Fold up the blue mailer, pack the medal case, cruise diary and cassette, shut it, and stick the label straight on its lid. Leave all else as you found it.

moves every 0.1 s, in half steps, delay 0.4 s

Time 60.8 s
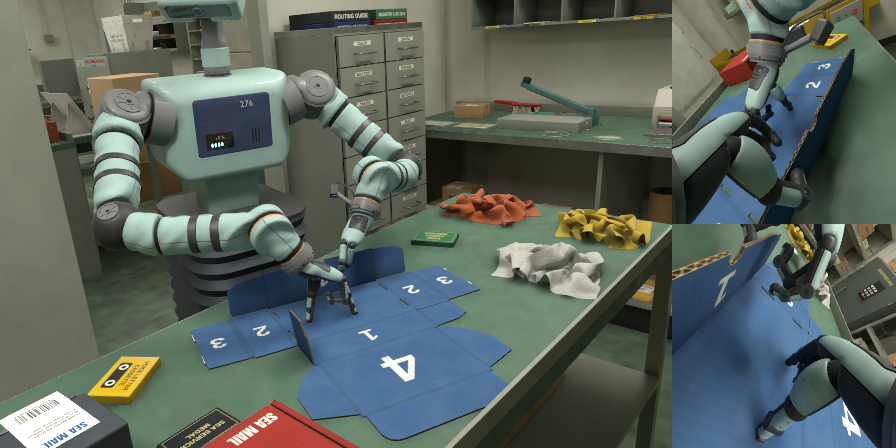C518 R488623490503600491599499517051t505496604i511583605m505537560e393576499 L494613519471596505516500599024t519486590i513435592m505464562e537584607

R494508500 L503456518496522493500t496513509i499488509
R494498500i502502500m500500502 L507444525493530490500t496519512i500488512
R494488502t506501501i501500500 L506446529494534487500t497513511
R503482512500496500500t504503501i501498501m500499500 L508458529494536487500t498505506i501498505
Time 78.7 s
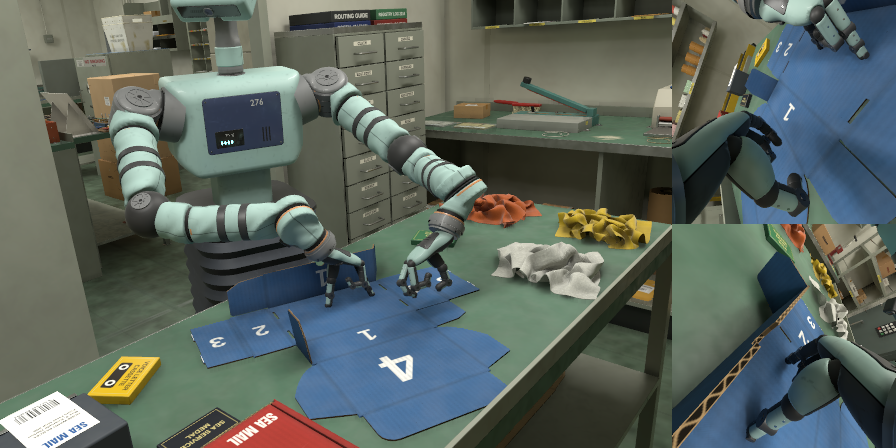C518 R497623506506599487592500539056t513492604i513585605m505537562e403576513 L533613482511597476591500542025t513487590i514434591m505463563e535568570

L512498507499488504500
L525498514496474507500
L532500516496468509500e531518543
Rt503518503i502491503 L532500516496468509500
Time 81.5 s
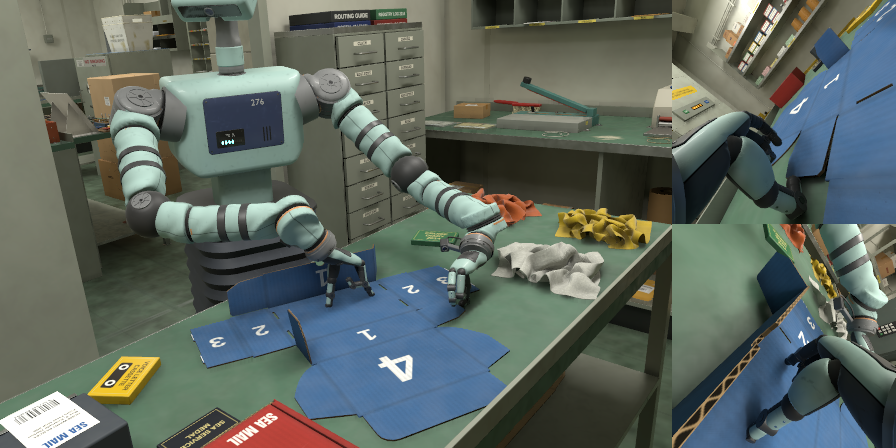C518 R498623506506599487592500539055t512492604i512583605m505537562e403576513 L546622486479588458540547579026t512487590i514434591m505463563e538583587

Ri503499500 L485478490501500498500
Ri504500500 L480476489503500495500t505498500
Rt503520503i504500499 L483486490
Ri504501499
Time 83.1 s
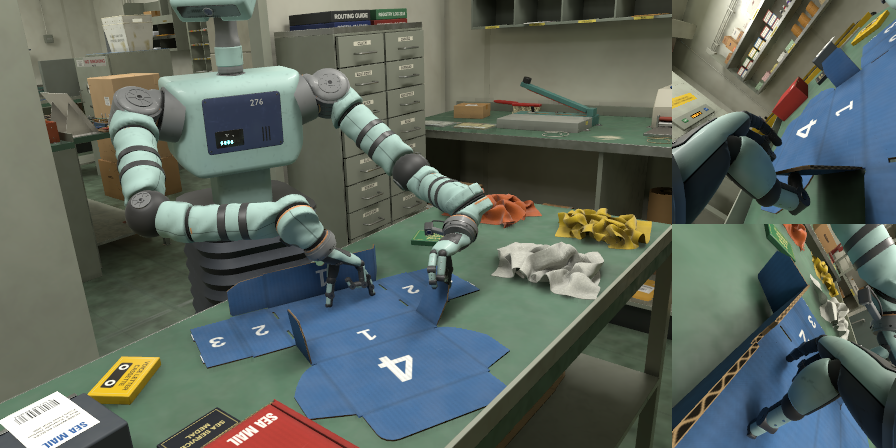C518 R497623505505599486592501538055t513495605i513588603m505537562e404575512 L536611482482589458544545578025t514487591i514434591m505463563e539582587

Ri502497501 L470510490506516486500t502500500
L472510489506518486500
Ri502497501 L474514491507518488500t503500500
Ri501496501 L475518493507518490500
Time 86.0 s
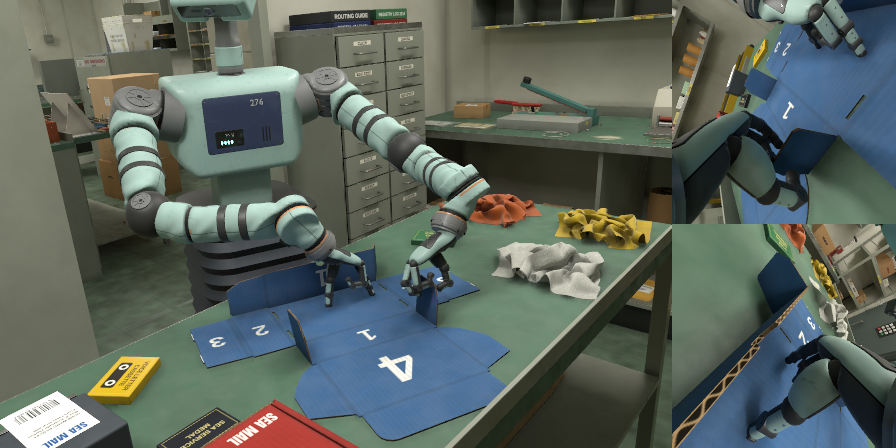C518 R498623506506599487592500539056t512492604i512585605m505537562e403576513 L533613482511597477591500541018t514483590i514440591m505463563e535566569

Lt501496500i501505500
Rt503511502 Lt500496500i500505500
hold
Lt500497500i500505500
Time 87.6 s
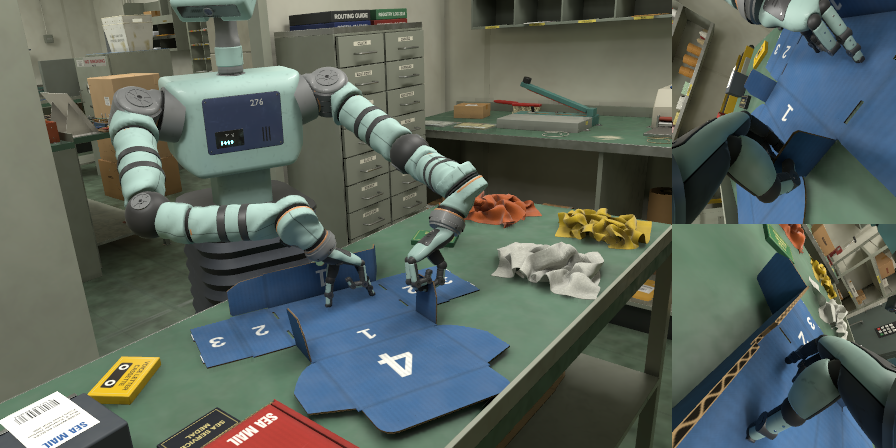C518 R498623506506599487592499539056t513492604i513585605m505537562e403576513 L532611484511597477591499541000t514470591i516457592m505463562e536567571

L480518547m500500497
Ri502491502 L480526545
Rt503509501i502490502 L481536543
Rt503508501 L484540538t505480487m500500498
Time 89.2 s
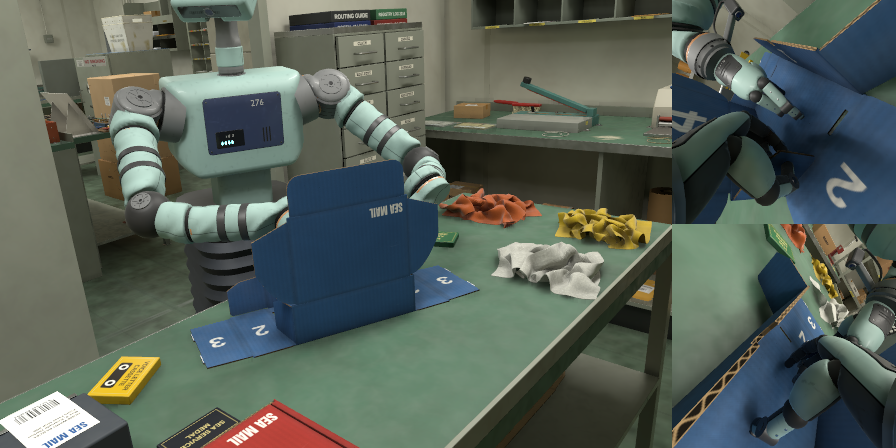C518 R497623506505599487592500539041t512501600i513572598m505537562e403576512 L520618505512596476591499542000t512472591i517460590m505460555e546580594

R441422477515502508500t500502499i500499500
R426442476512504507500t501508499i501494499m500500499
R413462471509508508500t500501500i500500501m500500501
R404478470507510508500i500501500
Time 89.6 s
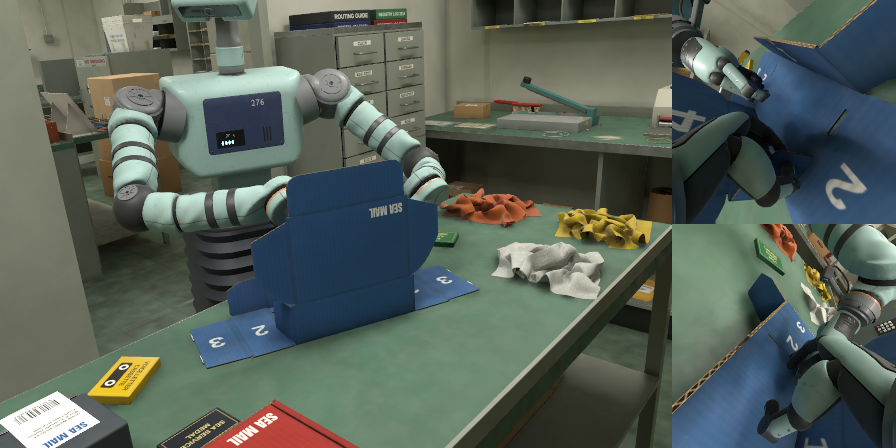C518 R492611504503600493593500538028t513511591i513566591m505537562e400571508 L520619505512596476591499542000t513473590i517461589m505460554e545580594

R400488473506510507500m500500501
R401494475506508507500t500499500i500501500
R400498479507508508500
R403504495509508508500
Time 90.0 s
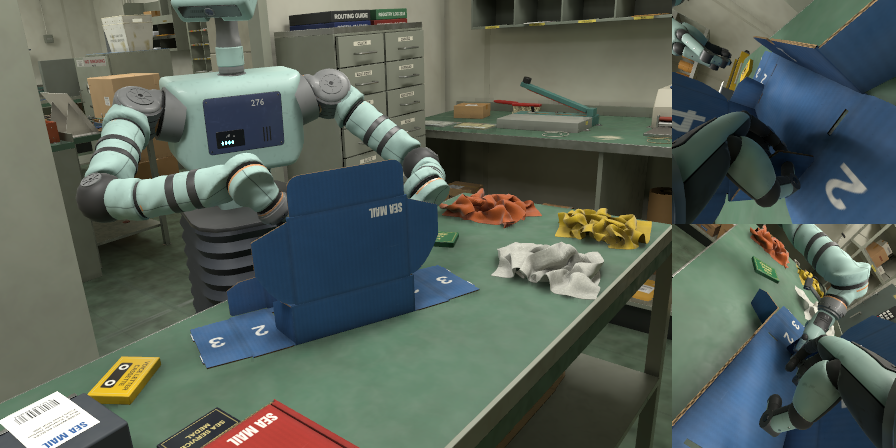C518 R475599498498600501594502534022t513515590i514564591m505537562e387563503 L520619505512596476591499542000t513473590i517461589m505460554e545580594

R409512516513508509500
R420522540519504509500
R435524554521502507500
R463516538514502504500
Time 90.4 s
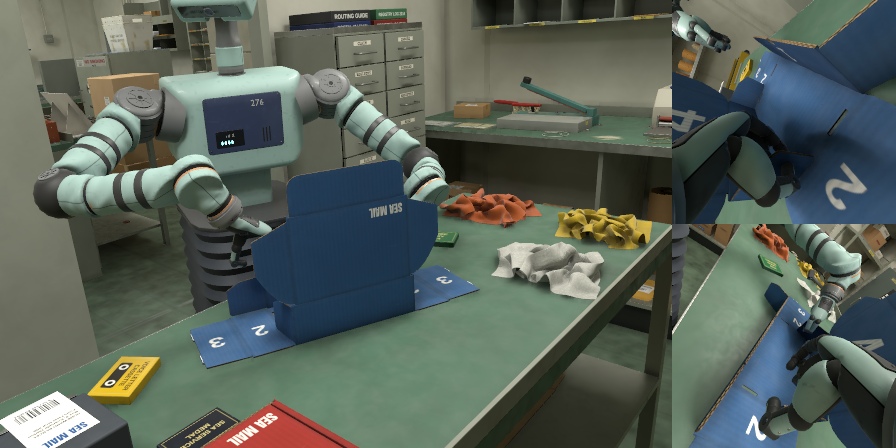C518 R453599494493600505596505527025t513513590i513566591m505537563e368560503 L520619505512596476591499542000t513473590i517461589m505460554e545580594

hold
hold
hold
hold
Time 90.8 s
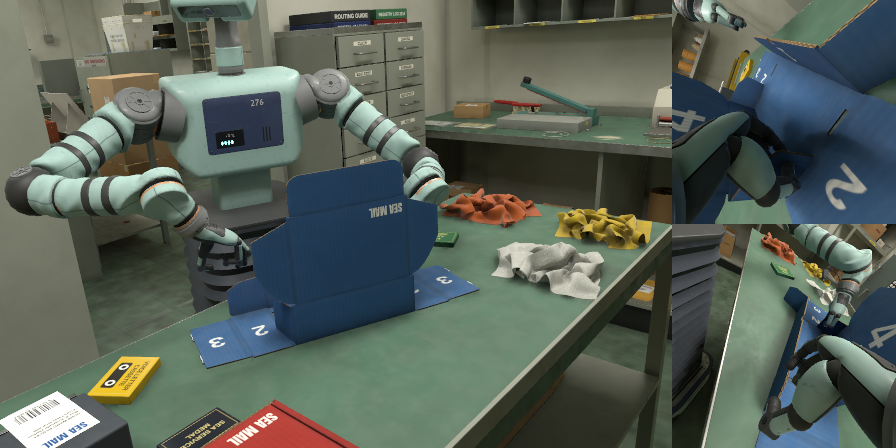C518 R437603503489598517597506525025t513513590i513565591m505537563e352559509 L520619505512596476591499542000t513473590i517461589m505460554e545580594

hold
R501500498
hold
hold
hold
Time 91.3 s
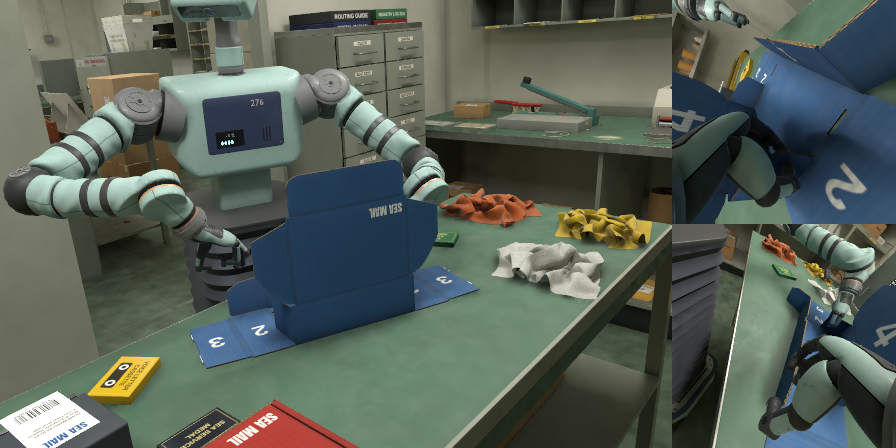C518 R437604504488598519597507525025t513513590i513565591m505537563e351559509 L520619505512596476591499542000t513473590i517461589m505460554e545580594

R500516500 L498522501
R499534498 L498524501
R501544496
R503542489
R510524470 L498522501
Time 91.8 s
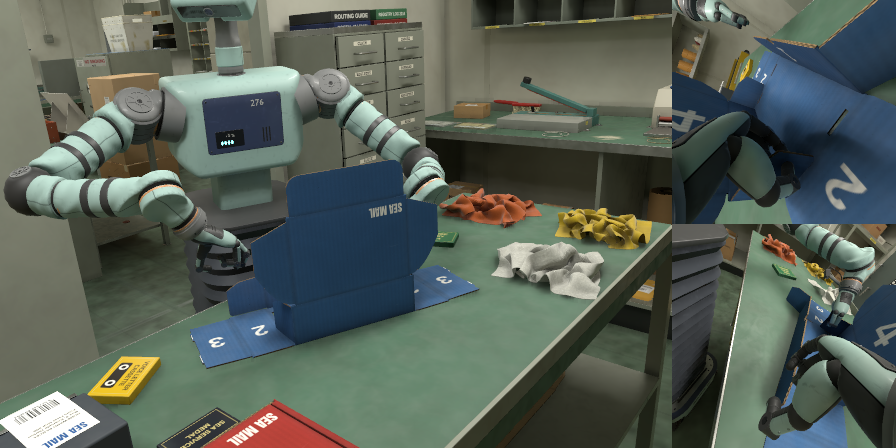C518 R437604503488598519597507525025t513513590i513565591m505537563e351559509 L520619505512596476591499542000t513473590i517461589m505460554e545580594

R518510453496500501500
R532508447485500500500
R549504454474498497500
R561498472480494497500
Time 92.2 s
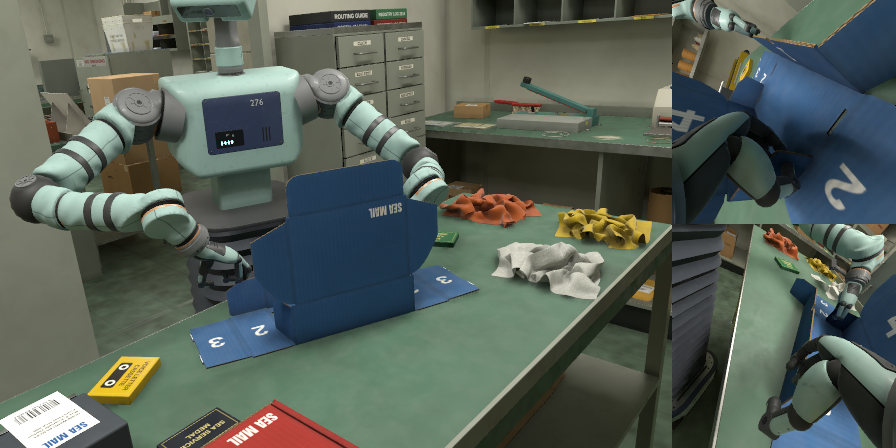C518 R437612502489598519597506525025t513513590i513565591m505536562e353564510 L520619505512596476591499542000t513473590i517461589m505460554e545580594

R568494491493492498500
R568496512498490501500i499503500
R562500526498488501500
R547500539498490501500
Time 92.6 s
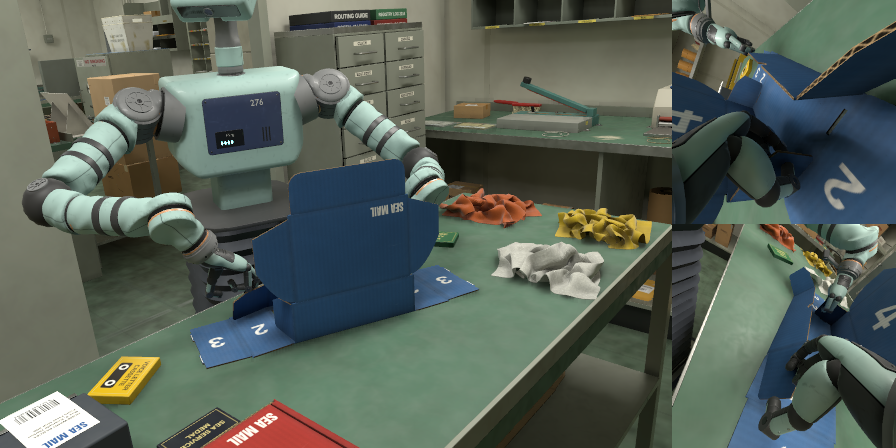C518 R444613492491599508597506525024t513513590i514564591m505537562e360565508 L520619505512596476591499542000t512473590i517461589m505460554e545580594

R530500545500492500500i499503501
R516502541500494500500
R505502526500496500500i499502501
R491500482500504500500i500499500
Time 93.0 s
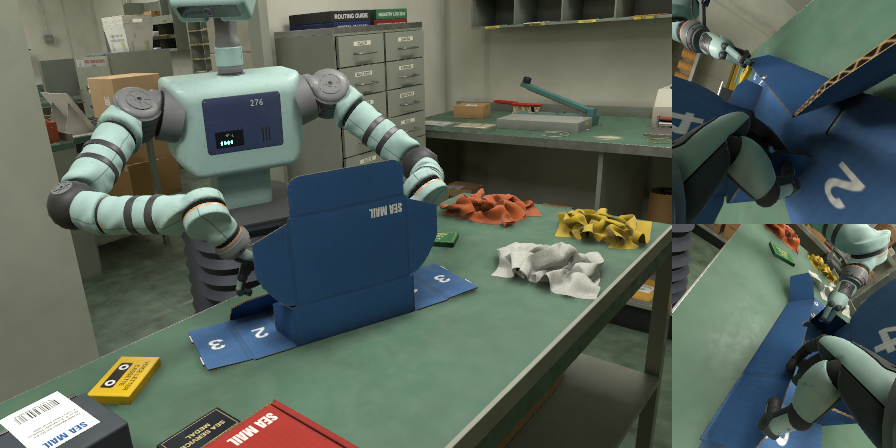C518 R458613493491600504594507533024t513513590i514564591m505537563e373567505 L519619505512596476591499542000t512473590i517461589m505460554e545580594

R474494439501514502500
R444490437502522501500
R424492453499526498500
R444496458493526492500
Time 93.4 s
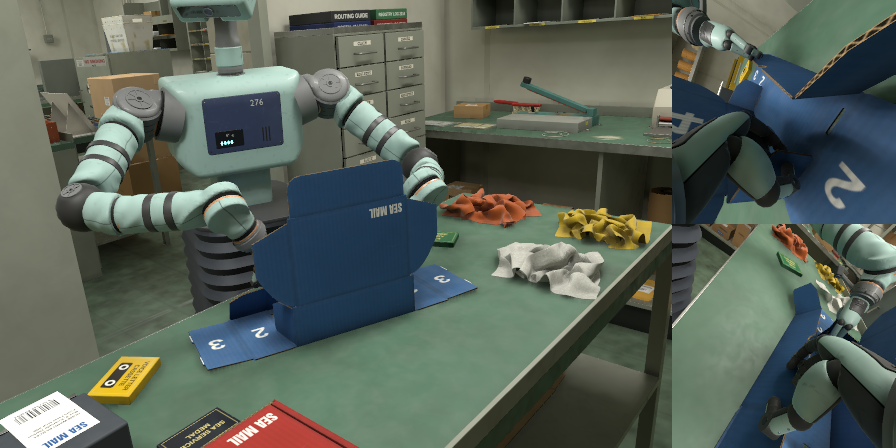C518 R462613502491600503593507537025t513513590i513567592m505537562e375568506 L519619505512596476591499542000t512473590i517461589m505460554e545580594

R472500454488526487500i500499500e459516522
R486504452485524486500e467522524
R487504454485524484500e471518521
R483504455483524484500
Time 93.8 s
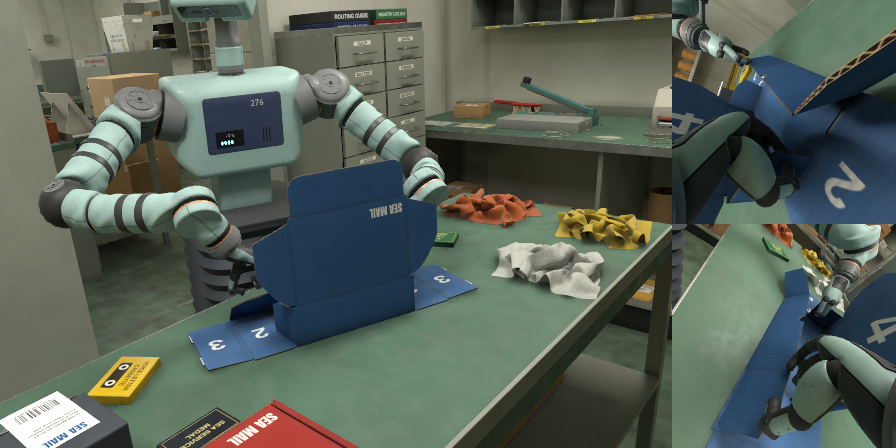C518 R452611490493600505597506523025t513513590i513566591m505537563e365565506 L519619505512596476591499542000t513473590i517461589m505460554e545580594

R477508457483526486500
R467516459483528490500
R456522463482528495500
R448528465483528499500
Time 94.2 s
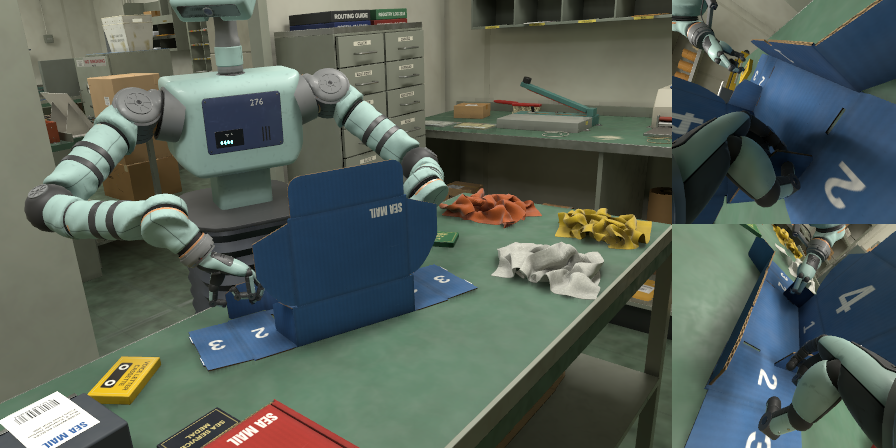C518 R447612479504600495600496504025t513513590i513565592m505537563e357569511 L519619505512596476591499542000t513473590i517461589m505460554e545580594

R449528469485526500500
R468516482490516501500
R490504495496506501500
hold
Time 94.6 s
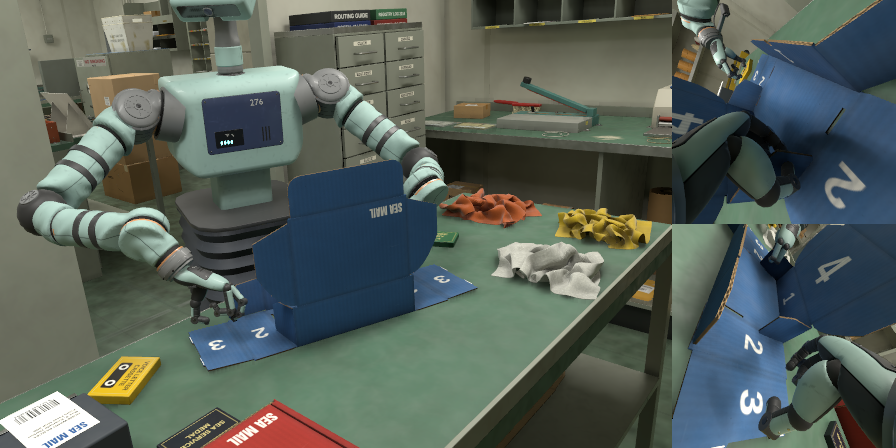C518 R439616470510598481598487485025t513513590i513565592m505537563e350572516 L519619505512596476591499542000t513473590i517461589m505460554e545580594

hold
R502498501
hold
R502498501
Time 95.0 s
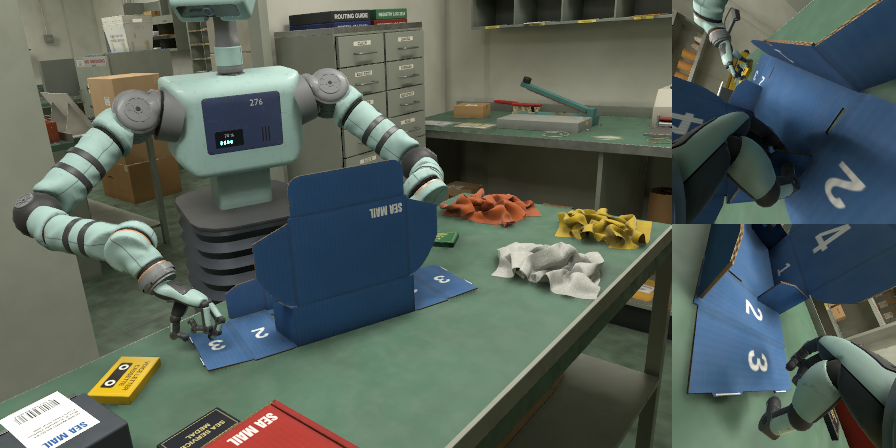C518 R432620465507596473595486473025t513513590i513565592m505537563e346574521 L519619505512596476591499542000t513473590i517461589m505460554e545580594

R505498503
hold
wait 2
R500458523506488505500 L501524502
R499420546511476509500 L501526502
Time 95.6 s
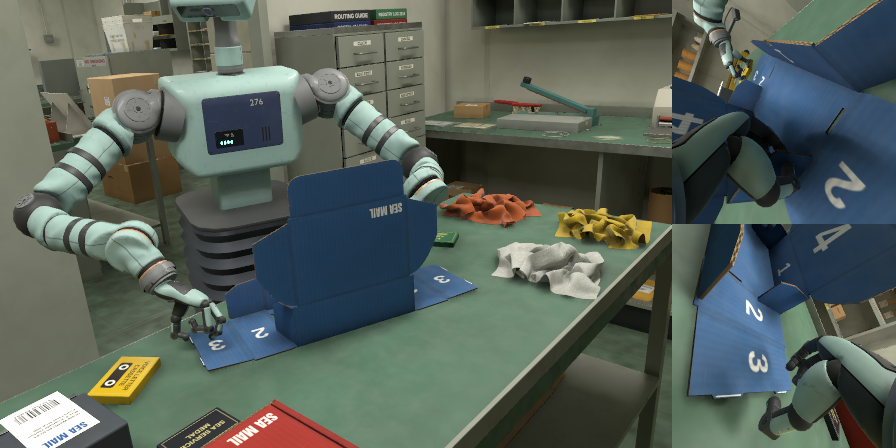C518 R432620465507596473595486473025t513513590i513565592m505537563e346575521 L519619505512596476591499542000t513473590i517461589m505460554e545580594

R501422560514470511500
R504438565514468513500
R509458568516468512500
R514476571517468514500
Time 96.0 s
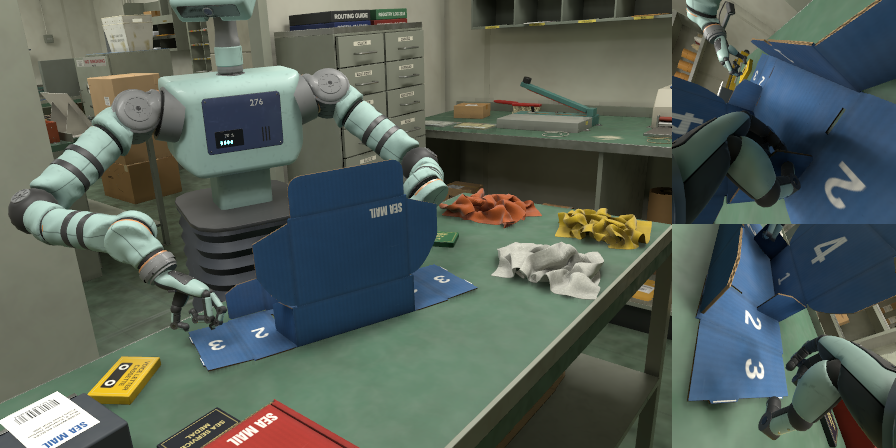C518 R432614469506597476597489479025t513513590i513565592m505537563e345572519 L519619505512596476591499542000t513473590i517461589m505460554e545580594

R517488572517466514500
R519496572516466512500
R517514560514472511500
R514534542511478509500
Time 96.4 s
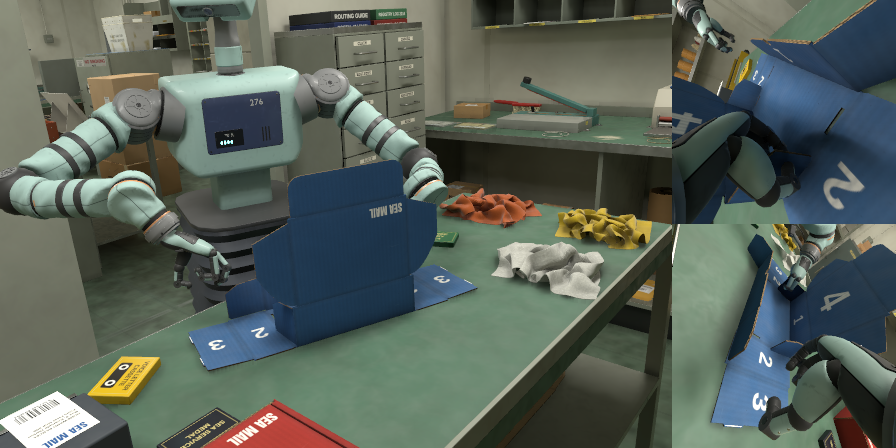C518 R433602484502599486600499502025t513513590i513565592m505537563e342560515 L519620505512596476591499542000t513473590i517461589m505460554e545580594

R510556520507488504500
R508564500504496501500
R507540481
R509510472
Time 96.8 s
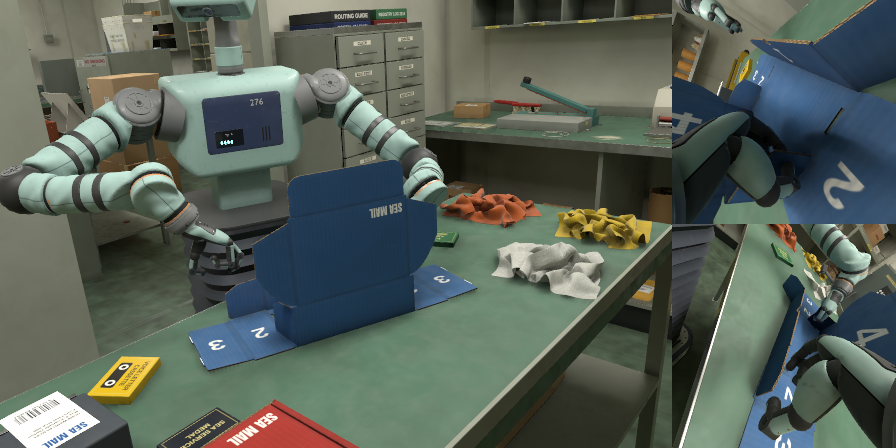C518 R436604498495600496597506524025t513513590i513565592m505537563e346559512 L519620505512596476591499542000t513473590i517461589m505460554e545580594

R514496469
R520494469
R528492469502500501500
R533492472505500503500
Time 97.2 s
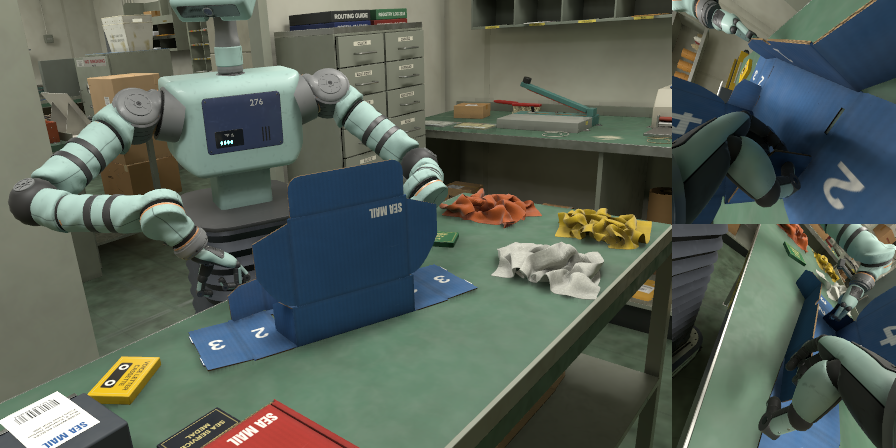C518 R437614497494600499596506528025t513513590i513565592m505537563e350565512 L519620505512596476591499542000t513473590i517461589m505460554e545580594

R522494483505502503500i500502500
R511496495i499502500 Li503513491m500501499
Ri499503500
Ri499504500
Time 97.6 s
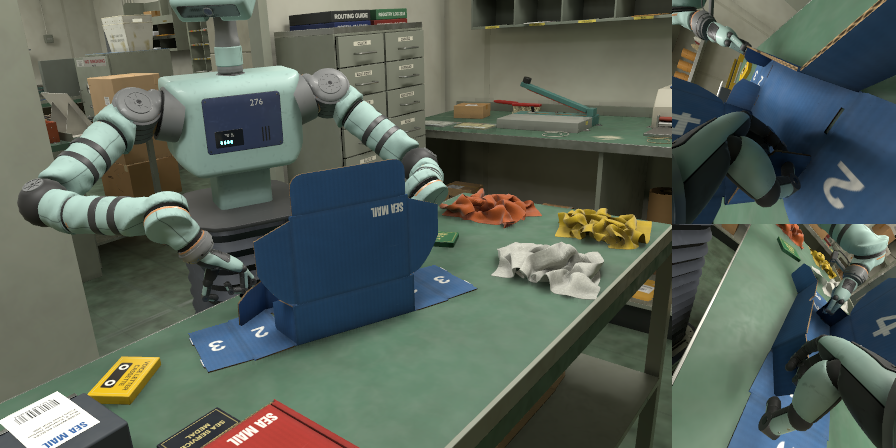C518 R442614490493600500596507529024t513513590i514564591m505537562e356565510 L519620505512596476591499542000t513473590i517461589m505460554e545580594

R501500504498500501500
R486506517491500498500i499505500e473512516
R471510529484500496500
R466516535477498494500i499503500
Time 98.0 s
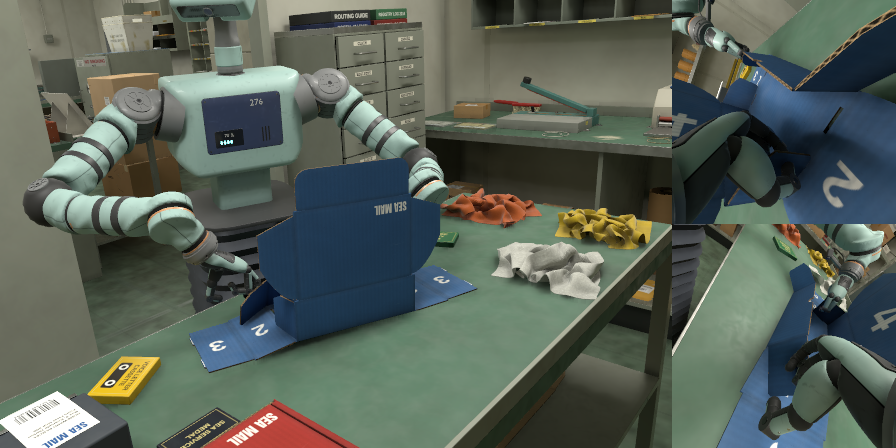C518 R444613489493600502596507528023t513513590i514563591m505537562e360565508 L520620505512596476591499542000t513473590i517461588m505461553e545580594

R473520535473498493500i499500500
R484526525471498492500i500498500
R496528514473498493500
R504516493484498496500
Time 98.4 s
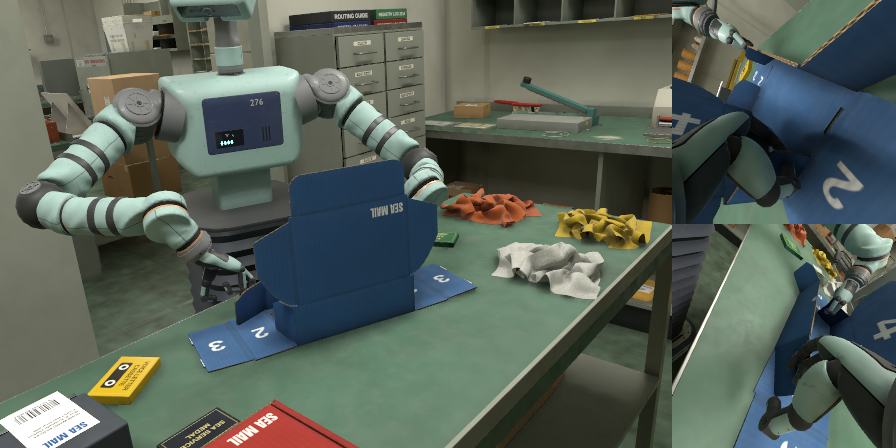C518 R439615493495600492596507528026t513513590i513567591m505537563e354567511 L519620505512596476591499542000t513473590i517461588m505460553e545580594

R511502474
R517498466
R523494466
R531492470502502501500
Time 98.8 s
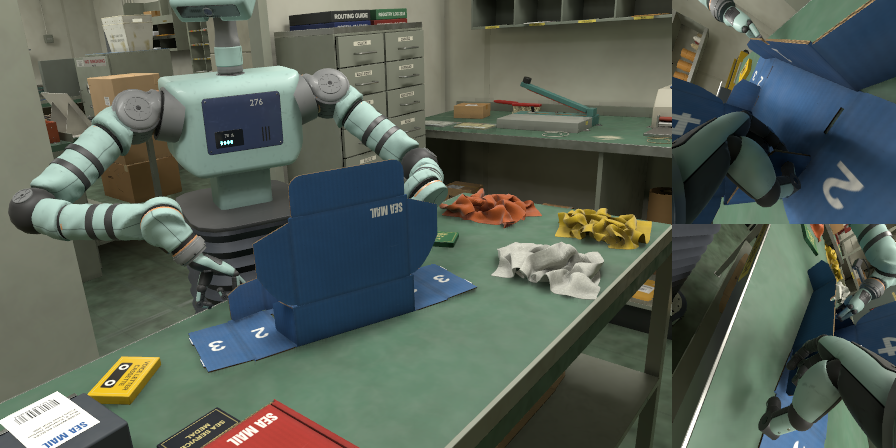C518 R436621496501596473596507528025t513513590i513566591m505537563e345572519 L519620505512596476591499542000t513473590i517461588m505460553e545580594

R534490473507502502500
R524492483
hold
hold
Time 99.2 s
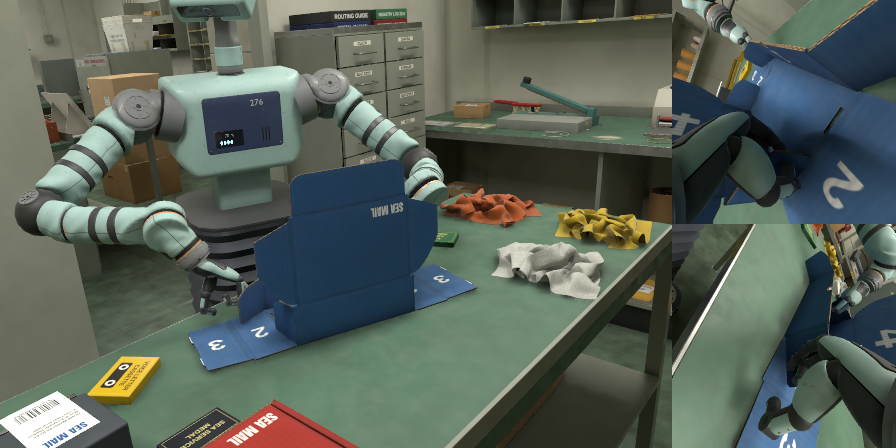C518 R440620489501596472596507529025t513513590i513566591m505537563e349572517 L519620505512596476591499542000t513473590i517461588m505461553e545580594

hold
hold
hold
hold
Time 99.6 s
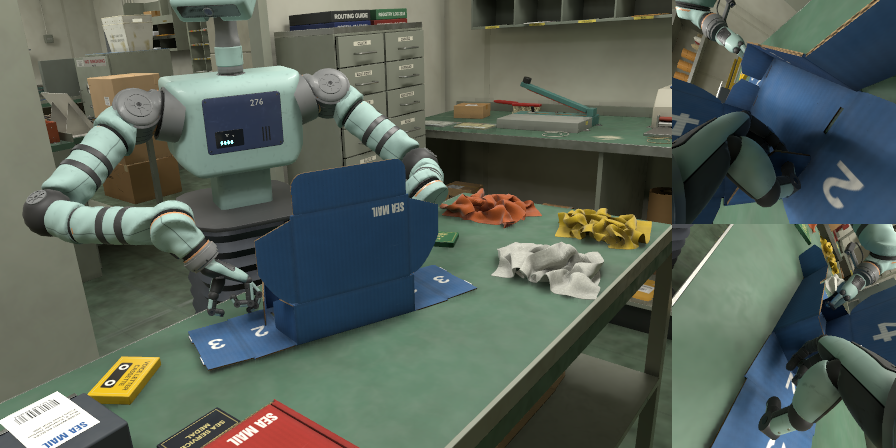C518 R444619486501597475596507528025t513513590i513565591m505537563e355572513 L519620505512596476591499542000t513473590i517461588m505461553e545580594

R521494494507500502500
R542488488516500506500
R553484497521498508500
R555480511523494508500
R553478524525492507500i500501500
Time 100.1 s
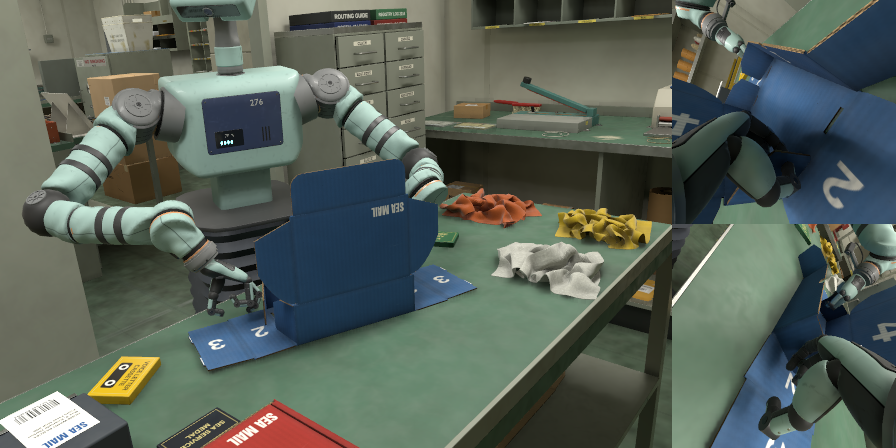C518 R444619486501597475596507528025t513513590i513565591m505537563e355572513 L519620505512596476591499542000t513473590i517461588m505461553e545580594

R546478537526490509500
R536482544519490507500
R524488547509492504500
R514494542505492503500
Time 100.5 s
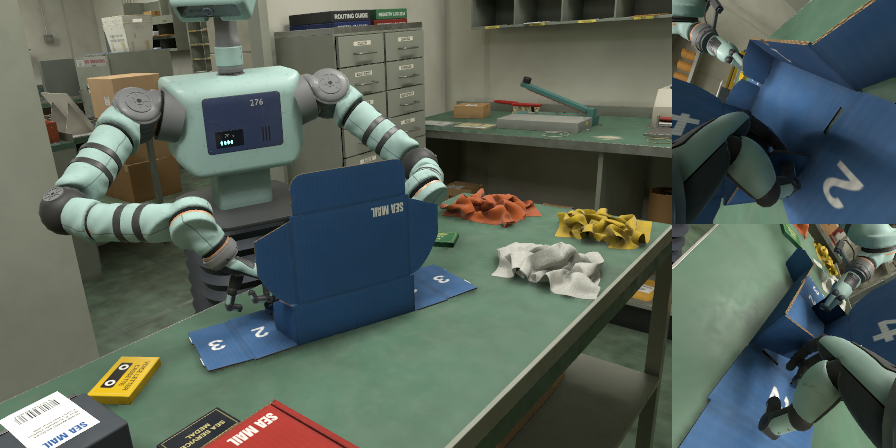C518 R454616486496599489595507532025t513513590i513565591m505537563e368569508 L519620505512596476591499542000t513473590i517461588m505461553e545580594

R503498524
R493496481500506500500
R476492440500514500500
R448490436500520500500
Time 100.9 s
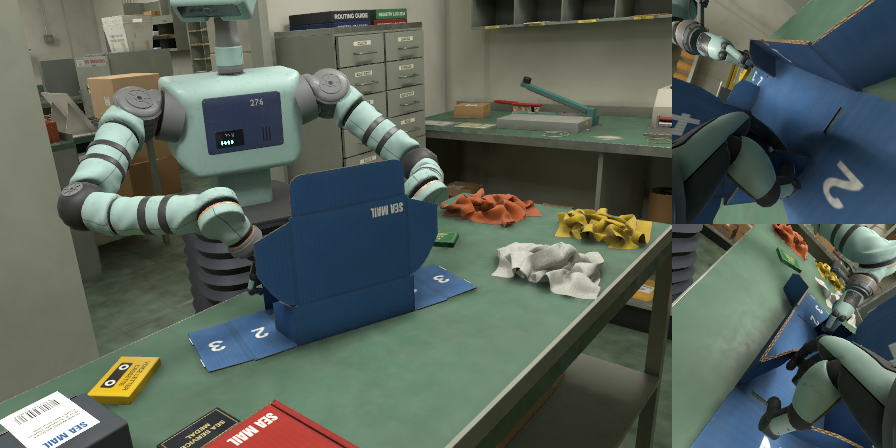C518 R462613496491600503592507539025t513513590i513566591m505537563e377567505 L519620505512596476591499542000t513473590i517461588m505460553e545580594

R428492452499526498500
R446496457493526492500
R475500455487524485500
R489502453487524483500i500499500
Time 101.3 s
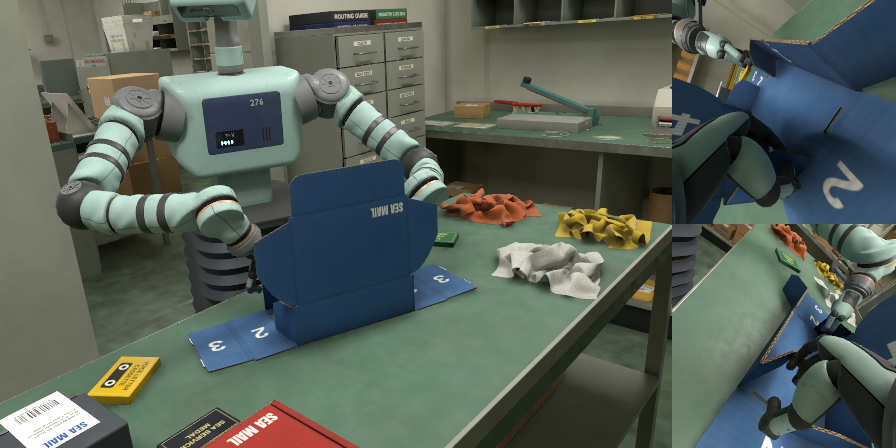C518 R460612493491600504593507536025t513513590i513566591m505537563e375566505 L519620505512596476591499542000t513473590i517461588m505460553e545580594

R490502453485524484500
R484504453483524484500
R478508454483526486500
R469516457485526490500
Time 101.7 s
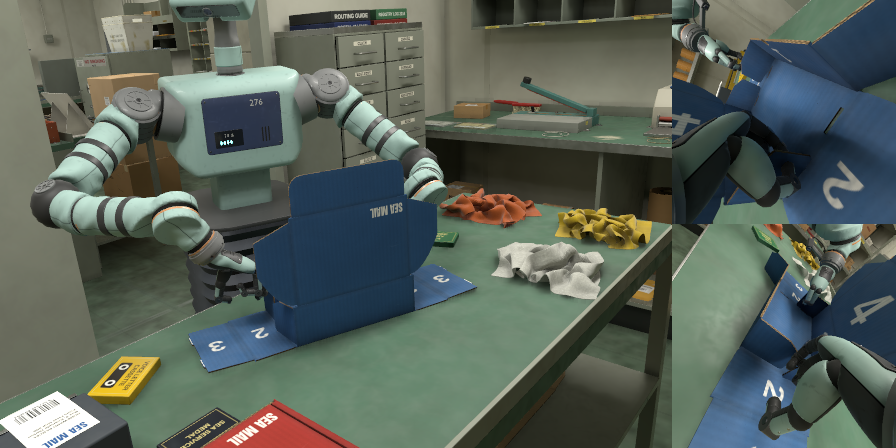C518 R449612482498600501598502517025t513513590i513566591m505537563e363566507 L519620505512596476591499542000t513473590i517461588m505460553e545580594

R457524460484528494500
R450528464482528497500e466524533
R449528469483526499500
R470516482490518501500
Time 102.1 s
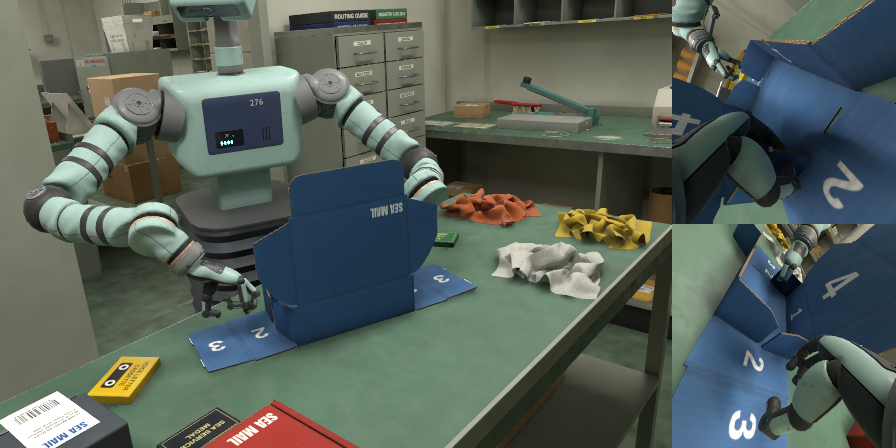C518 R445613471509599489600490499025t513513590i513565591m505537563e356569511 L519620505512596476591499542000t513473590i517461588m505460553e545580594

R492504494
hold
hold
R505514503502500499500
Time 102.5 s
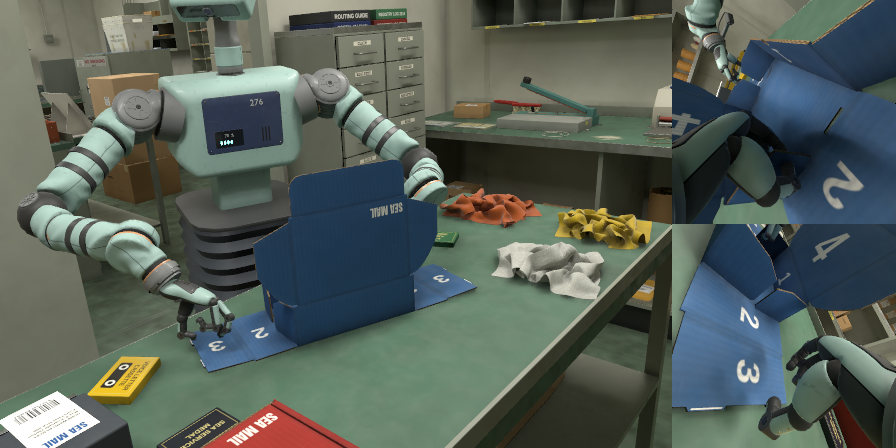C518 R435619462509596475597486480025t513513590i513565591m505537563e349574518 L519620505512596476591499542000t513473590i517461588m505460553e545580594

R505528503501500498500
R507526504
R509518504
R512510505
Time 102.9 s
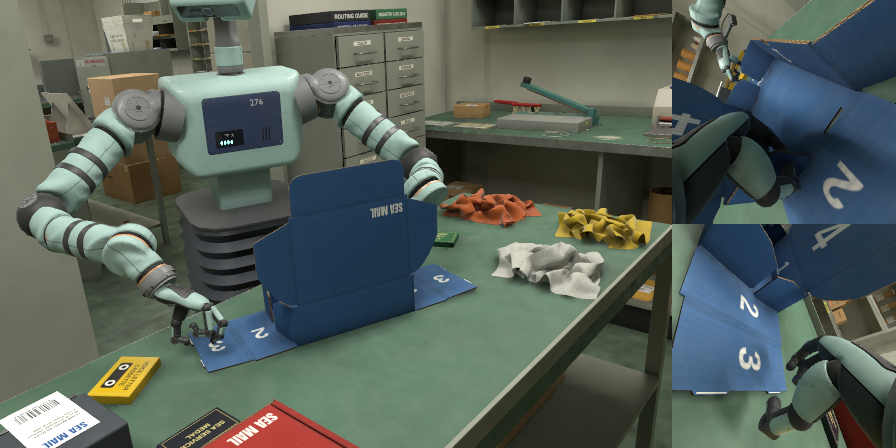C518 R433620461508596473596486477025t513513590i513565591m505537563e349574519 L519620505512596476591499542000t513473590i517461588m505460553e545580594

R514502506
R517502508
R517502508501500498500
R512500507508498485500
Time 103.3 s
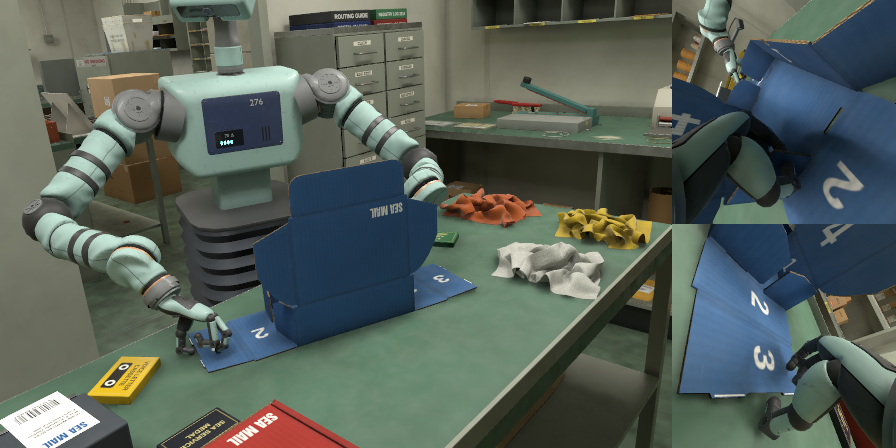C518 R435625462509596474596485477025t513513590i513565591m505537563e350577520 L519620505512596476591499542000t513473590i517461588m505460553e545580594

R509498504515498473500t504501500
R506498500515500466500t506502500
R506498500517502466500t507502500
R506498500517502466500t508502500
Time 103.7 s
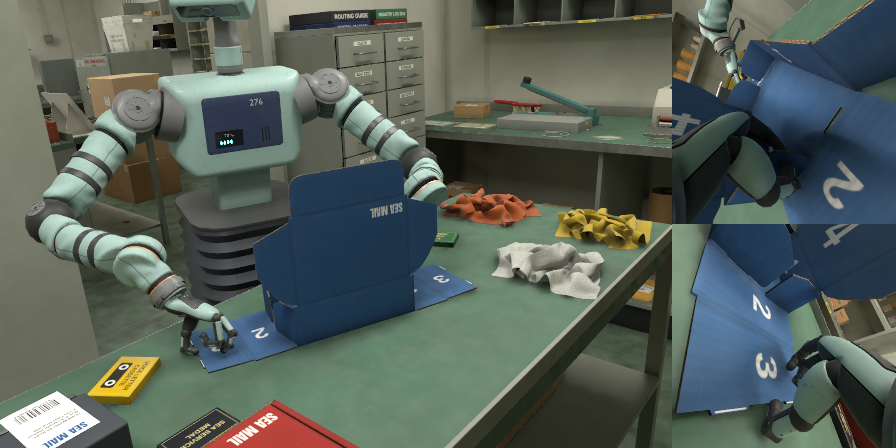C518 R437625463509596474596485477026t510512590i513565591m505537563e351578520 L519620505512596476591499542000t513473590i517461588m505460553e545580594

R506498500515500466500t508503500
R507494502512500469500t509503500
R507492504511502474500t509504499
R510490505510502478500
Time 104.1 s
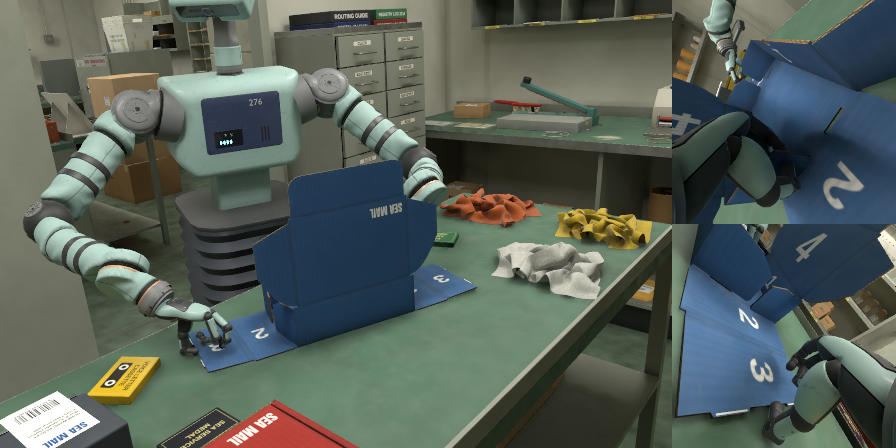C518 R437624463530594485591467475026t509512591i513565591m505537563e350579522 L519620505512596477591499542000t513473590i517461588m505460553e545580594

R512486505509502481500t509504499
R514482506t509504499
R519480509t509504499
R524478510498500501500t509504499
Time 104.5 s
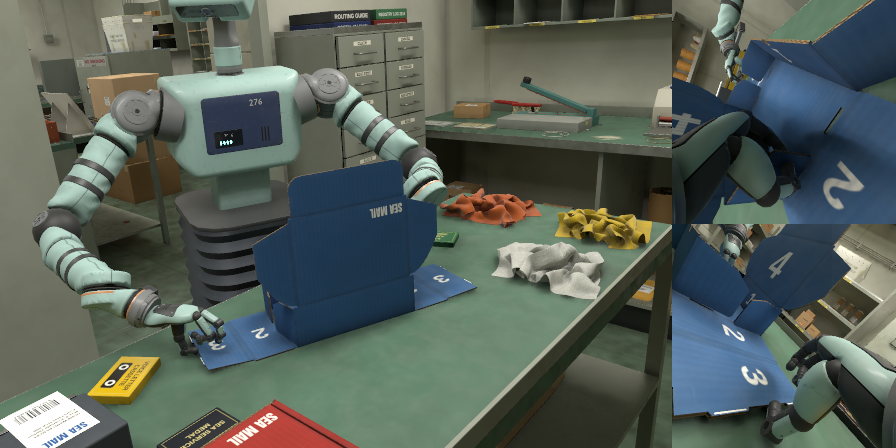C518 R437622463549587495582452470027t511511591i513565591m505537563e351585526 L519620505512596477591499542000t513473590i517461588m505460553e545580594

R526478509497500505500t509504499
R524488510
hold
R507498502
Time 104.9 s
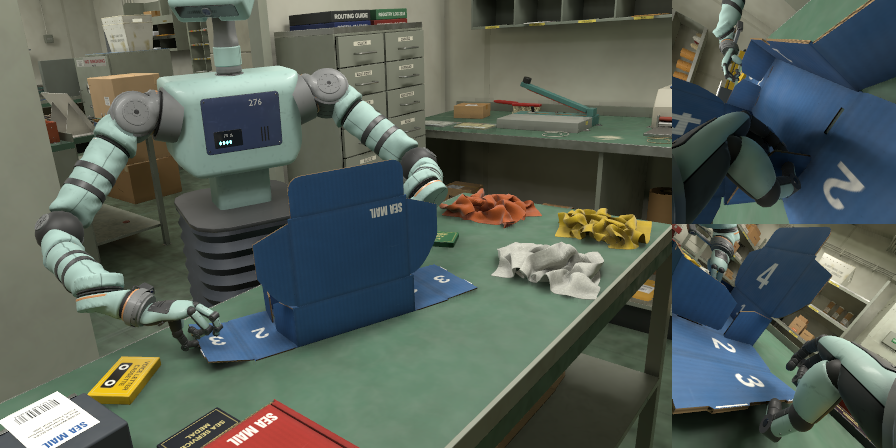C518 R437618463556583497578447468026t512513590i513565591m505537563e351586527 L519620505512596477591499542000t513473590i517461588m505460553e545580594

Rt501501500
hold
Rt500499500
R500498500t499499501
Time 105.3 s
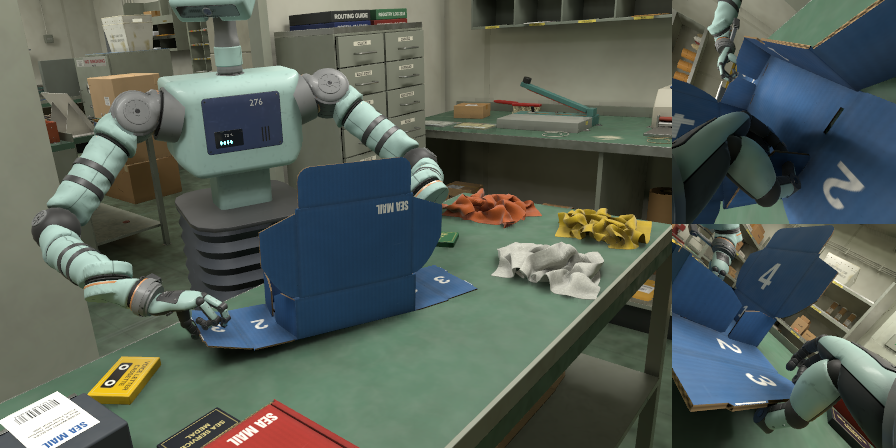C518 R440616465553584497580448469023t520515590i513565591m505537563e351584525 L520620505511596476591500542000t513473590i517461588m505461553e545580594

R499498498t498498501
Rt497499501
R500496500t496499500
Rt495499500
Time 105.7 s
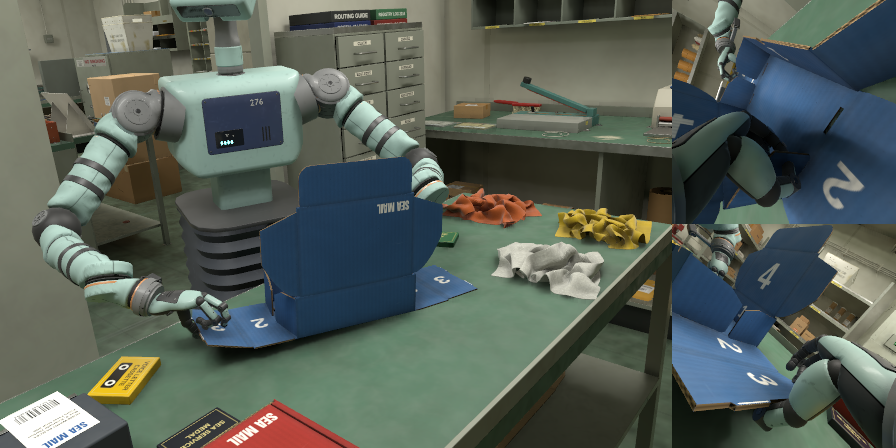C518 R440616465554584497579448469022t520516590i513565591m505537563e350584526 L519620505511596476591500542000t513473590i517461588m505461553e545580594

Rt494500499
R507494504499500504500t495500499
R518484511495502510500t496500499
R528474519491498513500t498500500
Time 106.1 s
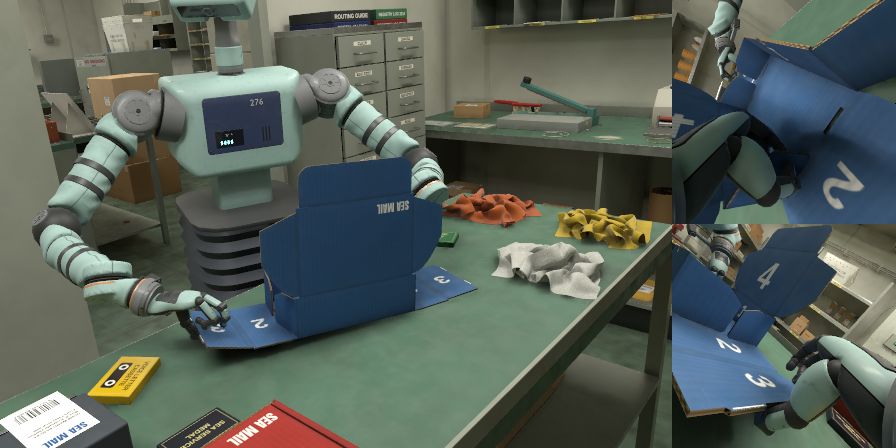C518 R440616465554584496579448469024t518514591i513565591m505537563e350584526 L519620505511596476591500542000t513473590i517461588m505461553e545580594

R538472522492492515500
R547476524492490515500t500501500
R549482525492492515500t502501500
R547482524493488512500t504501500
